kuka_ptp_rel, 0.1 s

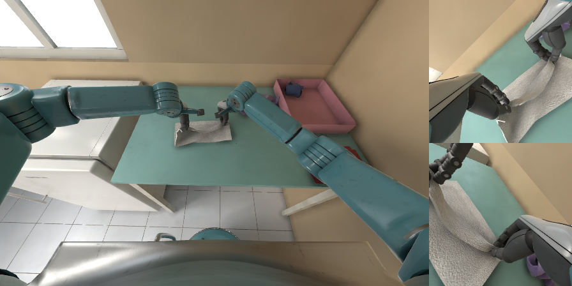R joints 60 11 -54 74 31 -71 28, 606 -42 851, -6 -2 -100, 94 34 -6, 1, tips 15 37 125, 19 54 126, 5 51 125. L joints 91 32 -98 102 48 -75 86, 544 120 894, -7 -1 -100, -99 -12 7, 0, tips 18 -36 125, 24 -51 126, 4 -49 124. Torso joints 289. Base. Head 0 55. Camera 147 0 1334, 57 0 -82, 0 -100 0

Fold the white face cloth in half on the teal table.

R: PTP_REL {A1 0.31, A2 -1.04, A3 0.17, A4 -1.04, A5 -1.25, A6 -1.68, A7 2.68}
R: GRIP(0.0)
L: PTP_REL {A1 -0.79, A2 -0.30, A3 0.23, A4 -4.19, A5 1.82, A6 3.01, A7 -4.49}
